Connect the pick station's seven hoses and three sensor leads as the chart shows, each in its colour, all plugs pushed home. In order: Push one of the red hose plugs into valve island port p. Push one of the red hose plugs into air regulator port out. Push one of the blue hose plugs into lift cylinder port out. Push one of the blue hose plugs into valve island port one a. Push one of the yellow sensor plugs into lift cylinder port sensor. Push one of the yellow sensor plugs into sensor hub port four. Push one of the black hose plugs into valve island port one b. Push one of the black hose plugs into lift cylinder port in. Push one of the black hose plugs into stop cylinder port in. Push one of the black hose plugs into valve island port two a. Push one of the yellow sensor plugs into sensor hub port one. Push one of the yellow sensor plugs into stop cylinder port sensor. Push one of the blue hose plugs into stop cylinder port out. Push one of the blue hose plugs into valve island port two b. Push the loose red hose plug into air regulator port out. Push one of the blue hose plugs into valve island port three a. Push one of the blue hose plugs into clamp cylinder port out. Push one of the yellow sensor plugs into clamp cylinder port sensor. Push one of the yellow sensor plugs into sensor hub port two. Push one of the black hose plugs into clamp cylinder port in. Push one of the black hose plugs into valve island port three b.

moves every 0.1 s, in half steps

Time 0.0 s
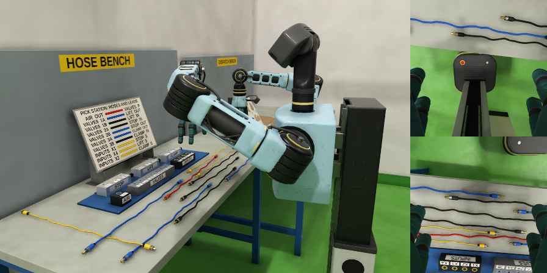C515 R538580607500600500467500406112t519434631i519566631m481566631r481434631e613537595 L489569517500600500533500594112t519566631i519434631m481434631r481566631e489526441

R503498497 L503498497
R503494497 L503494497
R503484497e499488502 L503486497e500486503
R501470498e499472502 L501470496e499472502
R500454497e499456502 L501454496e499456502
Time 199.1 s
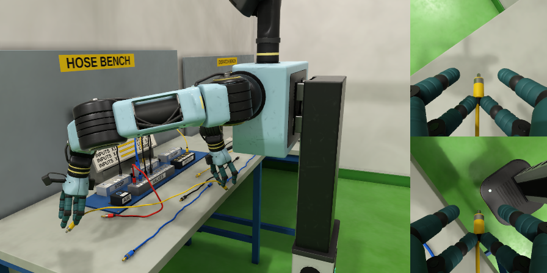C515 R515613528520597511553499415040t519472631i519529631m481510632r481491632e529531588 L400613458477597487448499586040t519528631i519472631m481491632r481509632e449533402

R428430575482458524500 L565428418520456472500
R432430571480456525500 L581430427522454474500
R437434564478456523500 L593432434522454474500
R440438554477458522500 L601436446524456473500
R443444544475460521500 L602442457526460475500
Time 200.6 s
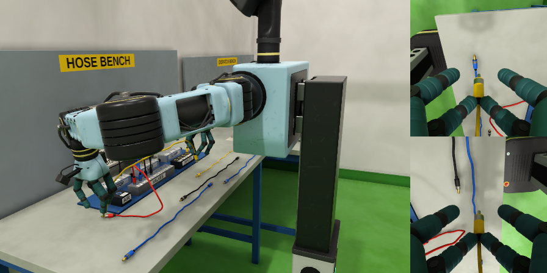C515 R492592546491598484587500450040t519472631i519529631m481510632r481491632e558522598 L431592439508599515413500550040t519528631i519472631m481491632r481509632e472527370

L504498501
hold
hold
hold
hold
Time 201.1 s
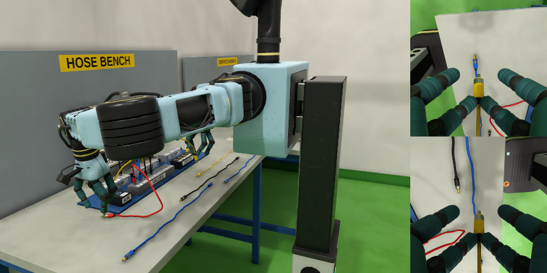C515 R492592546491598484587500450040t519472631i519529631m481510632r481491632e558522598 L431592439508599515413500550040t519528631i519472631m481491632r481509632e472527370

hold
B503495500
B507487500
B512477500
L502498510 B517467500
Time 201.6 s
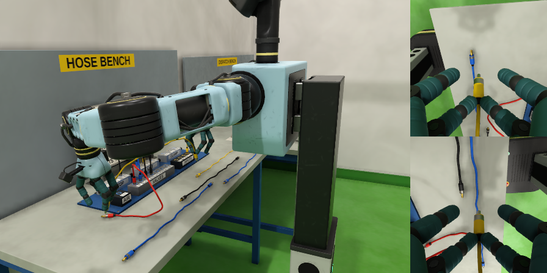C515 R491592552491598484587500450040t519472631i519529631m481510632r481491632e558522604 L430592445508598516413499550040t519528631i519472631m481491632r481509632e471527375

B523458501
B527451501
B529446501
B531442500
B533439501
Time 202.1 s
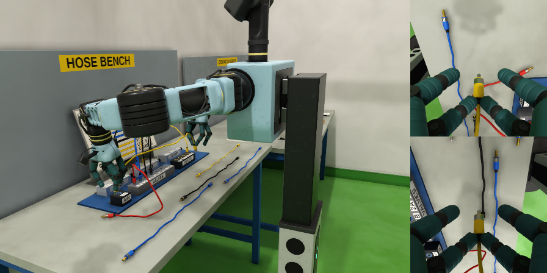C515 R490592583491598484587500450040t519472631i519529631m481510632r481491632e556522633 L429592476508598515413500550040t519528631i519472631m481491632r481509632e470527404

B534438501
B533438501
B532440500
B530444500
B527450500
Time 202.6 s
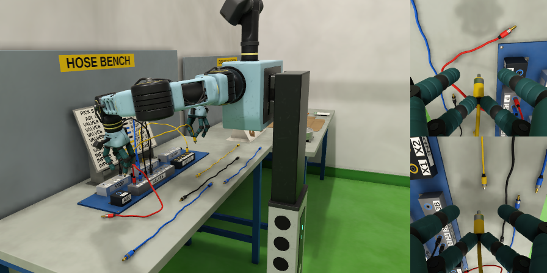C515 R488592619491598484587499451040t519472631i519529631m481510632r481491632e554522668 L428592512508599515413500549040t519528631i519472631m481491632r481509632e469527439

L502500494500500500500 B523456501
B519464501
B515473500
B509483500
hold
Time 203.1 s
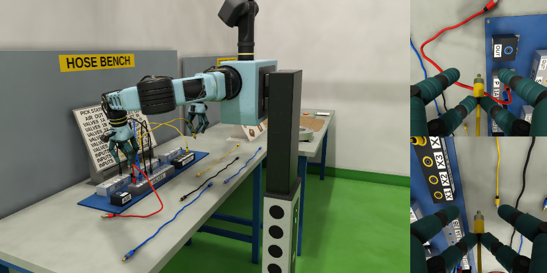C515 R488592636491598483587499451040t519472631i519529631m481510632r481491632e553522687 L427592528508599514413500549040t519528631i519472631m481491632r481509632e469527458

hold
hold
B500500500
hold
hold
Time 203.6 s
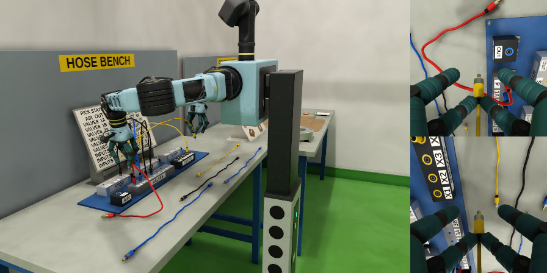C515 R487592634491598484587500451040t519472631i519529631m481510632r481491632e553522687 L427592527508599515413500549040t519528631i519472631m481491632r481509632e469527458

hold
hold
hold
hold
R497488497504502498500 L505490507503492500500
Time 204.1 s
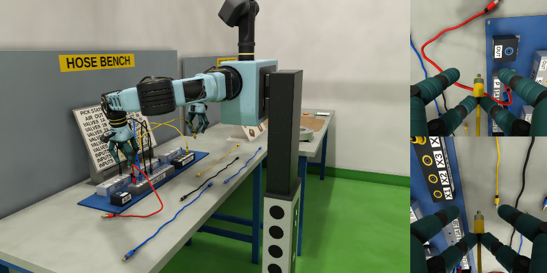C515 R488592634491598484587500451040t519472631i519529631m481510632r481491632e553522687 L427592527508599515413500549040t519528631i519472631m481491632r481509632e469527458

R494478495508502496500 L507482516505482497500
R488464490514504493500 L507478526509466495500
R484458484516506490500 L505482532512454495500
R480452481520506488500 L498492540515444494500
R475452480521506487500 L493502546515438497500
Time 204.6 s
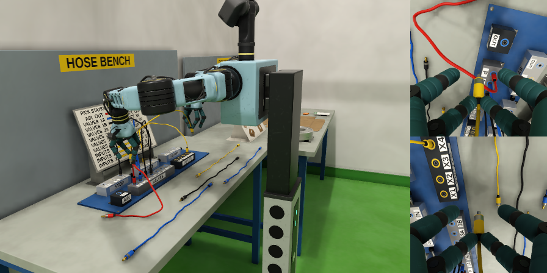C515 R484584632497600495585500448040t519472631i519529631m481510632r481491632e544518685 L428589534506597524402500521040t519528631i519472631m481491632r481509632e469527458

R474452478524506486500 L485512553517434498500
R471454479526508485500 L479518558516434500500
R471456476526508485500 L471526564517432501500
R471458476527510483500e419462444 L465532567516432503500
R468458473528510482500e418462433 L455542574515432504500
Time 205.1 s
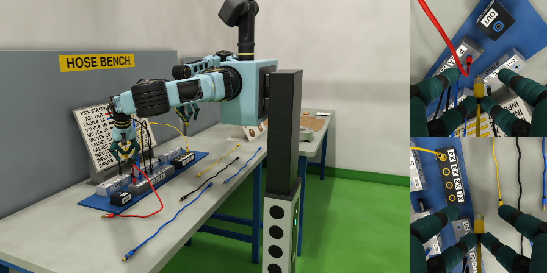C515 R478574628510599514582500442040t519472631i519529631m481510632r481491632e526510676 L421594547491593534404501471040t519528631i519472631m481491632r481509632e464529462

R466458472529510480500e419466425 L448552579513432506500
R463460470531510479500e418474414 L436566587512436507500
R463464470531510479500e423478408 L429578589511442509500e435532592
R466472472528510479500e436476408 L431586583508456509500
R472480477522508482500e451478418 L440582570506468508500
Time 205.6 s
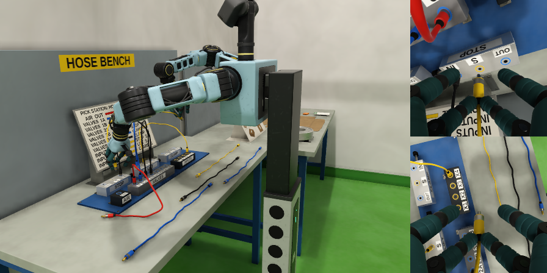C515 R469567622528590533577499436040t519472631i519529631m481510632r481491632e509504658 L406610565473590533424501435040t519528631i519472631m481491632r481509632e452535478

R481486485517504488500e468478435 L459570549
R492492491511502493500e482484456 L475552531502492504500
R498496496 L489530517
L496512507500498503500
hold
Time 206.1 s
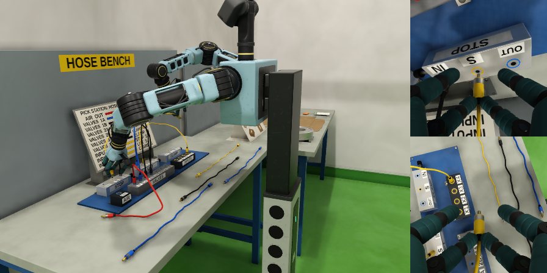C515 R467565620533586538576500435040t519472631i519529631m481510632r481491632e505500649 L401619571469589533428501430040t519528631i519472631m481491632r481509632e448540489

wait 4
R503500503 L502498501
hold
hold
R503498503
hold
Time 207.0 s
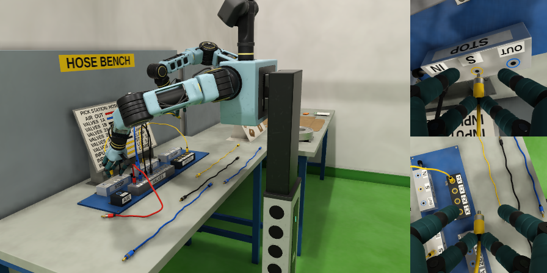C515 R467565620533587538576500435040t519472631i519529631m481510632r481491632e505500649 L401619571469589533428501430040t519528631i519472631m481491632r481509632e448540489

hold
L506504502
L507508504
L505510507
L501508506
L498506506
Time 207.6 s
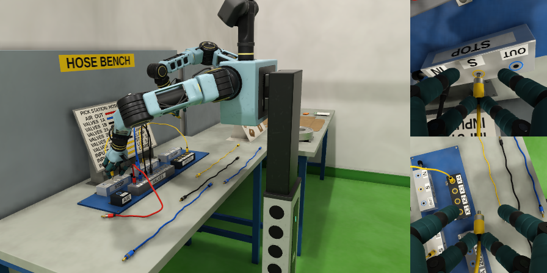C515 R467565620533587538576500435040t519472631i519529631m481510632r481491632e505500649 L401621571469589533429501430040t519528631i519472631m481491632r481509632e448541490

L498504506
L496504507
L498504506
L500504503
L504504501
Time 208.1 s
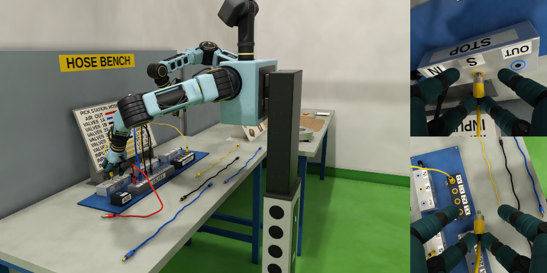C515 R467565620533587538576500435040t519472631i519529631m481510632r481491632e505500649 L400622573469589533428501430040t519528631i519472631m481491632r481509632e447542491

L506504499
hold
hold
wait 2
L504504501
L506506499
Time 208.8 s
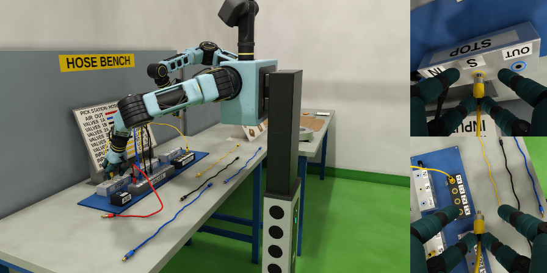C515 R467565620533587538576500435040t519472631i519529631m481510632r481491632e505500649 L400622573469589533429501430040t519528631i519472631m481491632r481509632e447542491

L507508498499500502500
L508510496
L505512497
L504516498
L504518498
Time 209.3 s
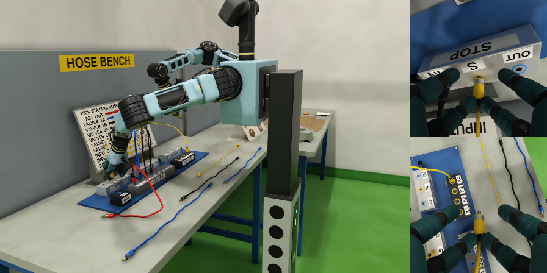C515 R467565620532587538576500435040t519472631i519529631m481510632r481491632e505500649 L401623572467589533428500430040t519528631i519472631m481491632r481509632e448543491

L504520498
L503522497
L501526498m500504498r500497498
Lm500506496r500494497
Lm500507495r500492496
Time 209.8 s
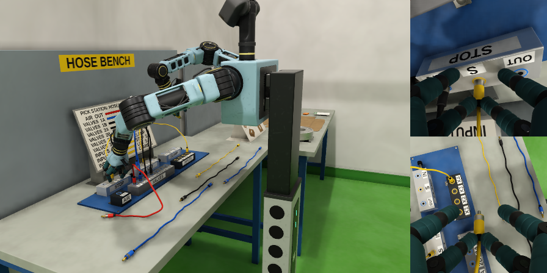C515 R468565620532587538576500435040t519472631i519529631m481510632r481491632e505500649 L401625572467588533429500430040t519528631i519472631m481491631r481510631e448543491

L503512500m500510494r500488495
L503504500m500513494r500486495
L503498500m500513495r500487496
L503494500
L504494501
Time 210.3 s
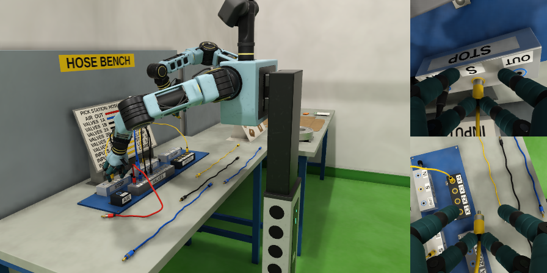C515 R467565620533587538576500435040t519472631i519529631m481510632r481491632e505501649 L401624572468589533429500430040t519528631i519472631m481490630r481509631e448543491

hold
L503496503
hold
Lm500506499r500495498
Lm500509499r500493497
Lm500511498r500491495
Lt500490500i500506500m500500499r500499500
Lm500499499
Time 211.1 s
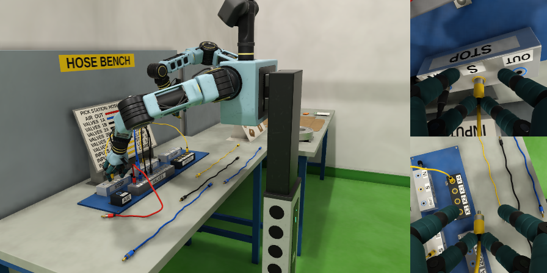C515 R467565620533587538576500435040t519472631i519529631m481510632r481491632e505500649 L401624572468589532428500430038t519527631i519472631m481491632r481510631e448543491

Lt500495500r500499500
Lt500497500i500506500
R505500504497504503500 L504492498i500505500m500493499r500508499
R505502507494510508500 L507482495498502499500t500498500m500491499r500509499
R505506512486518514500 L512468489495506496500m500493500r500509499
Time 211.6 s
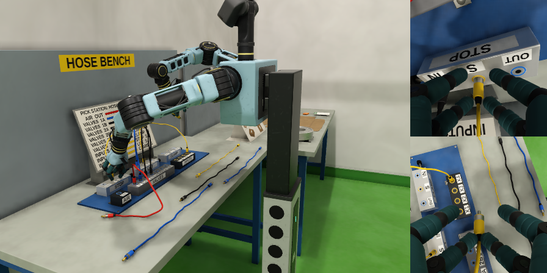C515 R467565621532587536575500433040t519472631i519529631m481510632r481491632e506500650 L401623572468589532428500430022t519519631i519481631m481485631r481515631e448542490

R504510517481526520500 L518454478492510494500m500497500r500504500
R507520524474534528500 L527440468488514490500r500501500
R507530526472542534500 L537430458481518485500r500499500
R509540530471544538500e566518583 L549426450474526478500
R509550533473546540500e573518578 L560428443466532475500
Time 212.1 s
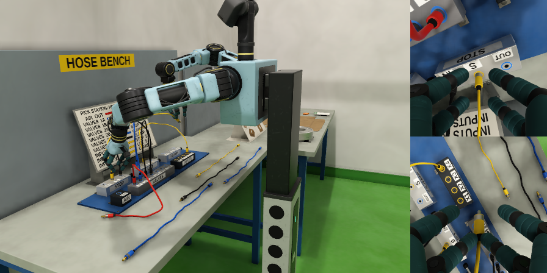C515 R467571625519597514555501417040t519472631i519529631m481510632r481491632e516502665 L407611564479594526421499438020t519518631i519482631m481482631r481519631e449536484

R510556532475544539500 L567432441459538471500
R511560530480542538500 L570440441453540472500
R510560526484536536500 L570446446449542474500e487468523
R508558525488532534500 L568454449447542477500e484468529
R508558522490530531500 L568462455447542480500
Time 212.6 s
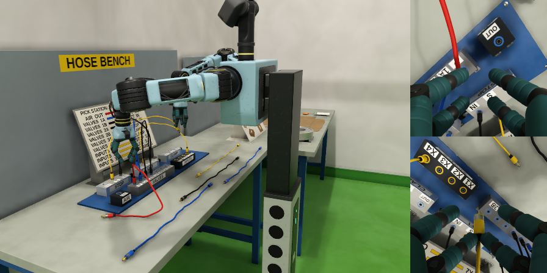C515 R468584631492600497528500404040t519472631i519529631m481510632r481491632e530508678 L421598551500600497407499464020t519518631i519482631m481482631r481518631e449528483

R509558520493528528500 L567468457444542483500
R507556516494526526500 L566472461443542487500
R506554515495524525500 L563476464444542490500
R506556515497522523500 L564482467444542493500e480484559
R503556515498520522500 L561486470443542497500e480472572
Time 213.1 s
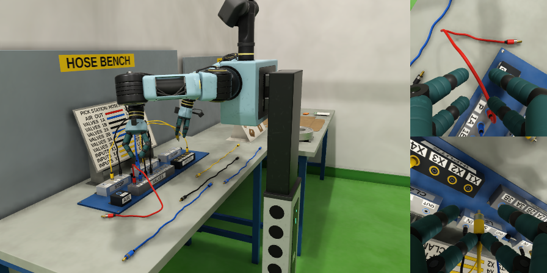C515 R469596635473596496509499400040t519472631i519529631m481510632r481491632e538515683 L435592542501591458400499495020t519518631i519482631m481482631r481518631e445525492

R501556514501520521500 L561490473442542501500e481460583
R503556513502518520500 L557492475442540504500e485454597
R501558511500516518500 L555498478442540507500e489458608
R498560512502514517500 L551502479444538511500e498466625
R497558510501514514500 L544508482447536514500e505474629
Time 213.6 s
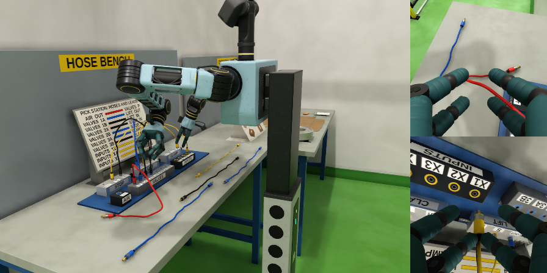C515 R468609638459591501496499400040t519472631i519529631m481510632r481491632e539522684 L446591536480566427403499526020t519518631i519482631m481482631r481518631e442517512

R496556507503510513500 L534512484450530516500e514490628
R496548505502508510500 L523512488460524514500e519502609
R496538502 L514512493470518511500e516508581
R497524500502504504500 L508508496482510509500e514506553
R500512497
